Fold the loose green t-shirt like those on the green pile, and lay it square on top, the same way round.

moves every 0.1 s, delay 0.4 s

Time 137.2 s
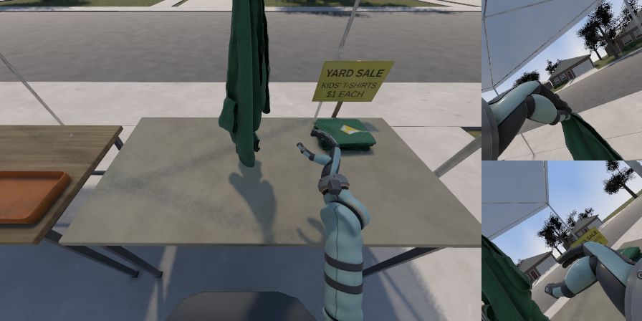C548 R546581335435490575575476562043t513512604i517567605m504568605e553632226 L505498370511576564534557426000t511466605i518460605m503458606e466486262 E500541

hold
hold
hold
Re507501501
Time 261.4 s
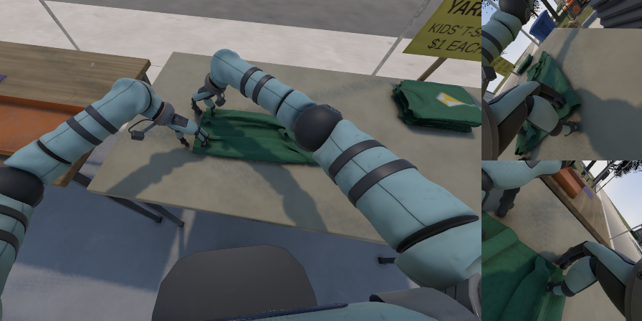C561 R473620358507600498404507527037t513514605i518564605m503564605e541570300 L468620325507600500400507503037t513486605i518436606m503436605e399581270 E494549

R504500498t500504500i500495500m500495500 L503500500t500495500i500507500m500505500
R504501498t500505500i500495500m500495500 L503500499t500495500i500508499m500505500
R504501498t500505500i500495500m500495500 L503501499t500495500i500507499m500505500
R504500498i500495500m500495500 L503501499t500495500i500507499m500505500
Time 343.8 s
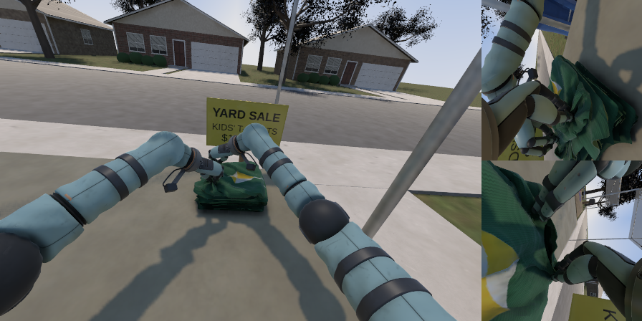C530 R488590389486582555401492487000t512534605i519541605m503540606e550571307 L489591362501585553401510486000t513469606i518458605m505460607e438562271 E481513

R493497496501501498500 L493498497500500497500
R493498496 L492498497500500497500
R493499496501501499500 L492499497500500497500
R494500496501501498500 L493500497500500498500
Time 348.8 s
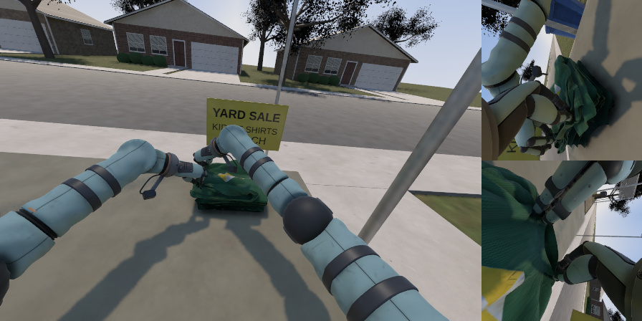C530 R477593388497580560400502492000t512534605i519542605m503540606e541568305 L478594362514584552404524486000t513468605i518458605m503462605e429568268 E481513

R505496498 L504496498
R505496498 L505496497501500501500
R505496498500500501500 L505496497501500502500
R506496498 L505496498
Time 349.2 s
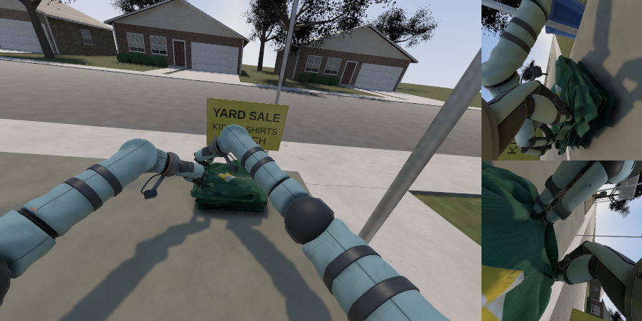C530 R478593388497580560400502492000t512534605i519542605m503540606e542568306 L479593362514584552404524486000t512468605i518458605m503462605e429568268 E481513

R507497498499499501500 L506496498500500501500
R507497498 L506497497500500502500
R506497498500500501500 L506497497501500502500
R506497498500500502500e504497501 L506497497
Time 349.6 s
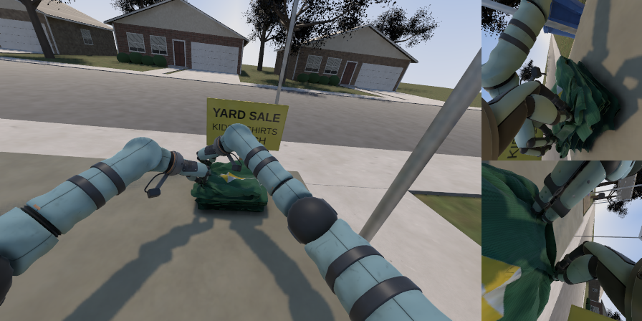C530 R480591388495580559400500491000t512534605i519542605m503540606e544569306 L481592362512584553403522486000t512468605i518458605m503462605e430567268 E481513

R506497498e503496501 L506498497501500501500
R507498499500499501500e500498500 L506498497500499502500
R507499498 L506499498500499502500
R507499498499499501500 L506499498501500502500
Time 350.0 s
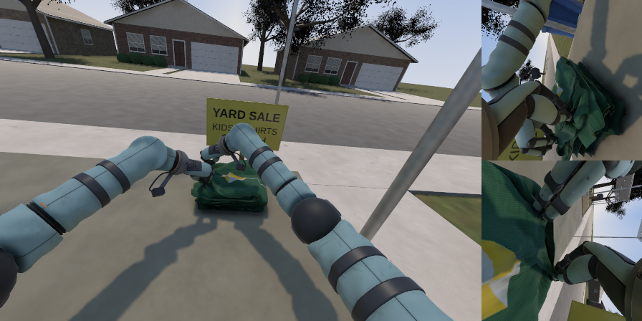C530 R483591388493581559400499490000t512534605i519542605m503540606e546569306 L484592361510584553403520487000t512468605i518458605m503462605e431566269 E481513

R506499499 L505499498
R505499498500500501500 L504499497500500501500
R505499498 L504499497500500501500
R504499498 L504499498501500501500
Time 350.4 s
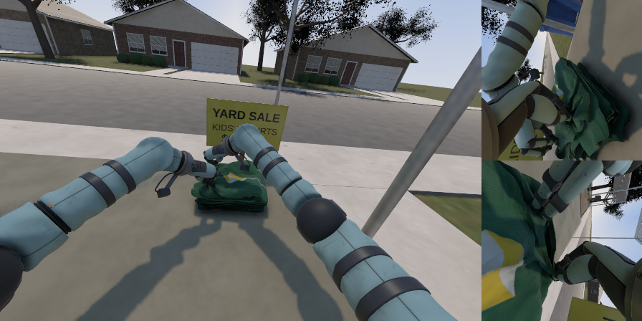C530 R485591389491581558401497489000t512534605i519542605m503540606e549569307 L486592362507584554403517486000t512468605i518458605m503462605e433565269 E481513

R503499498500499501500 L503499498
R502499498 L502499497500500501500
L501499497
R501498497
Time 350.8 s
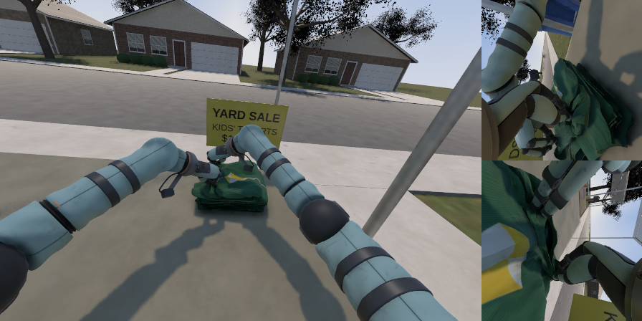C530 R487592389490581558401496489000t512534605i519542605m503540606e551570307 L488592361506584554402516486000t512468605i518458605m503462605e434565270 E481513

hold
hold
hold
Rt506538476i495474484m502486491 Lt506460476
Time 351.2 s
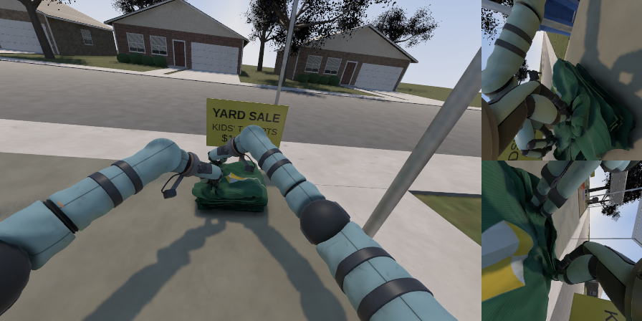C530 R488592389489581557401495488000t512534605i519542605m503540606e551571307 L489593361505584554402515486000t512468605i518458605m503462605e435565270 E481513

Rt504526486i497485492m501496495 L500498498t504472486i498515492m501503496
R500499497t501498498i499507500m500514500 L500498498500500501500t501499498i500493500m500483502
Rt500478500i500523501m500527500 Lt500520500i500478501m500476501
Rt501474500i500526500 L500499497500500502500t500525500i500478500m500474500
Rt501476500i499523499m500517499 Lt500524499i499478498
R500499498t500489499i499510499 L500499498500500502500t500511499i499490499m500491499
Rt500498500 Lt500502499
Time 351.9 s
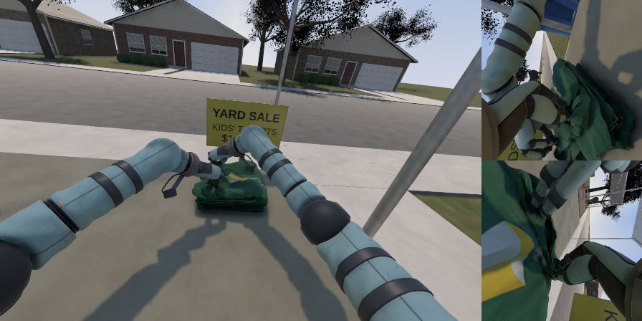C530 R488592389489581557401495488000t512534604i519543605m503543605e551571307 L489593361505584554402514486000t512467605i518456606m503458605e435564270 E481513

Rt500501500i500499500m500501500 L500499498500500502500t500499500
R500499497 L500499497500500502500
L500499497500500502500
hold
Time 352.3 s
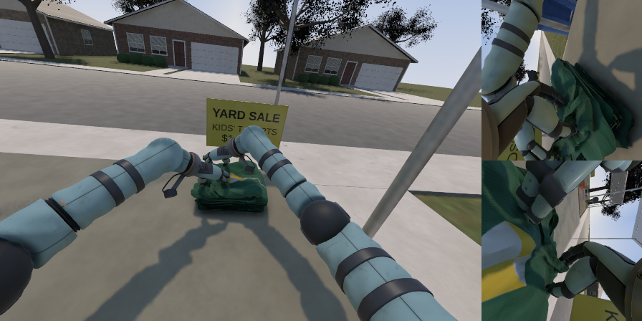C530 R488592389489581557401495488046t513510604i518569605m503567605e551571307 L489593361502584554402511486045t513490604i517432605m503433606e436564270 E481513

R501499497 L500498498500500501500
L500499498500500502500
hold
L500498497500500501500
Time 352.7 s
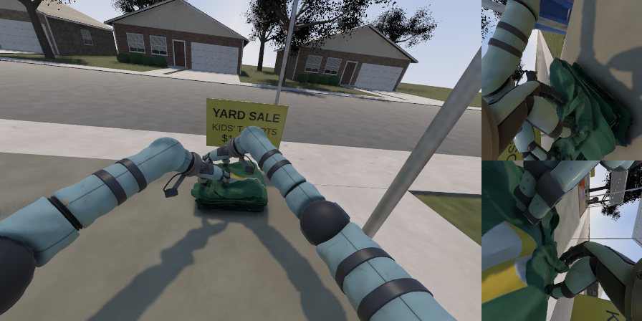C530 R488593389489581557401495488045t513511604i518568605m503568605e551571307 L489593361500584554401509486045t512490604i517431605m503432605e436563270 E481513

L499498497500500501500
L499498498500500501500
R499496498 L500496498
R499493498 L500493497
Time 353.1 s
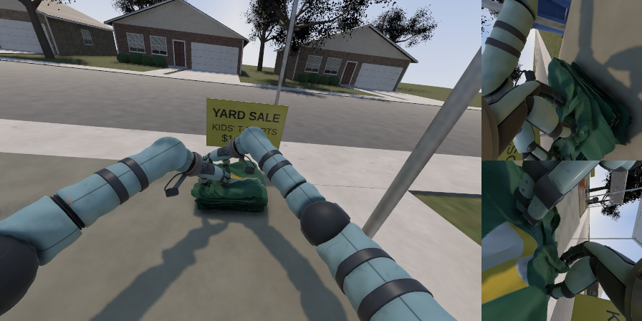C530 R488593389489581557401495488045t513511604i518568605m503568605e551571307 L489594362498584554401506486045t512489604i517431605m503432605e437563270 E481513

R499491497 L500490497
R499489497 L500489497
R500487497 L500488497
R501487497 L500487498
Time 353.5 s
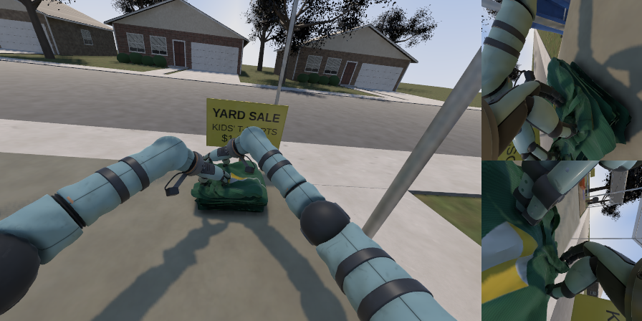C530 R488593389489581557401495488045t513511604i518568605m503568605e551571307 L489593362497585553401505486045t512489604i517431605m503432605e438562271 E481513

R502486497499501500500 L499486498
R504485496499501501500 L498486498501499499500
R506485495498501502500 L495486498
R508486495498502502500 L495487498501499499500
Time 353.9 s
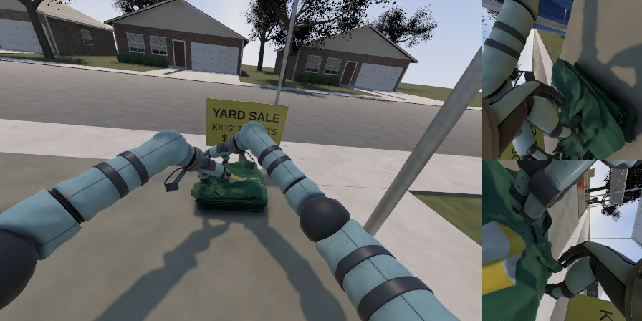C530 R488589389489581557401495488045t513511604i518568605m503568605e550569307 L490589361497585553401505486045t512489604i517431605m503432605e438560271 E481513

R510486495498502502500 L494488498502499498500
R511487495497502502500 L494488499502499498500
R510488494497502502500 L494489499502499499500
R509490494498501502500 L494490498502499499500
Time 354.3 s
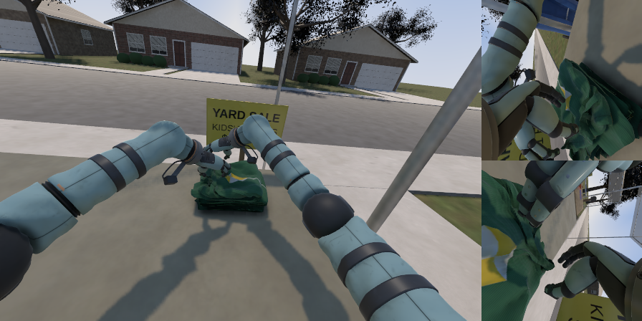C530 R489583389488582556401493489045t513511604i518568605m503568605e552566308 L489584362497584554401506486045t513489604i517431605m503432605e437558271 E481513

R508492495499501501500 L495491498501499499500
R505493496499501501500 L496493499501499499500
R503495497
R501497498
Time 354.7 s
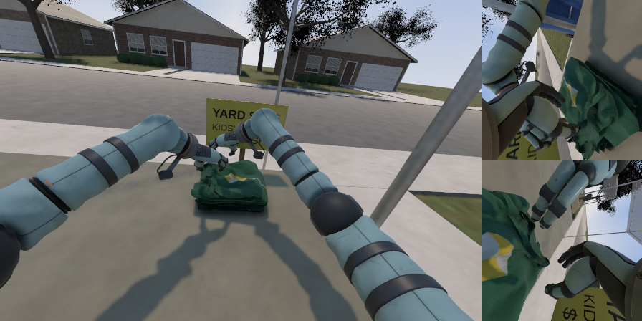C530 R494578387488584553401490493045t513511604i518568605m503568605e556566308 L486580362498583556402508484045t513489604i517431605m503432605e435556270 E481513

hold
hold
B500500499
B501504489
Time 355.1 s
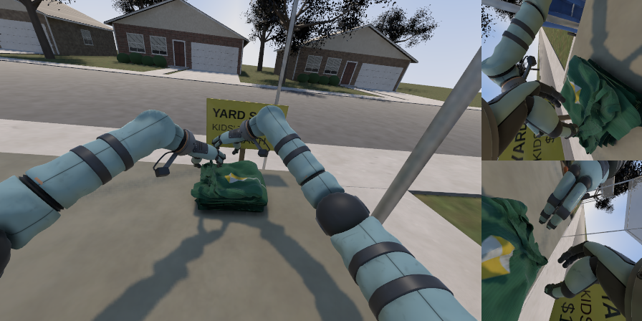C530 R496576386487585552401488494045t513511604i518568605m503568605e559566308 L485577362499582557402510483045t513489604i517431605m503432605e433556270 E481513

B502511473
B503517456
B504521446
B505523443
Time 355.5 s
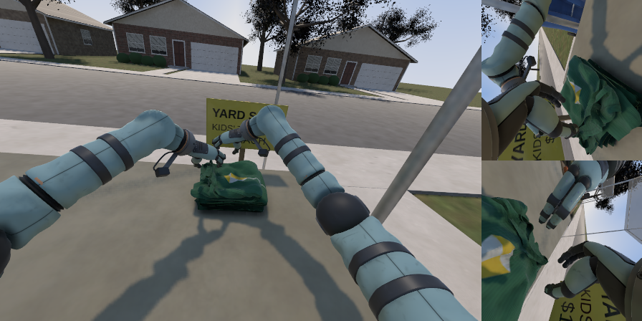C530 R496576387487585552401488494045t513511604i518568605m503568605e558566308 L485577362498582557402510483045t513489604i517431605m503432605e433556269 E481513

B504521447
B503516458
B502509476
hold
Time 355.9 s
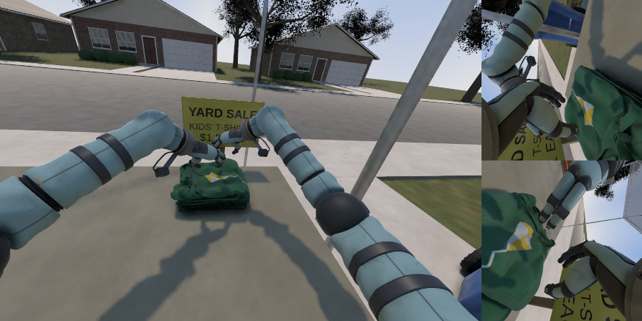C530 R496576387487585552401488494045t513511604i518568605m503568605e557566309 L485577362499582557402510483045t513489604i517431605m503432605e432556268 E481513

hold
hold
hold
L499498497
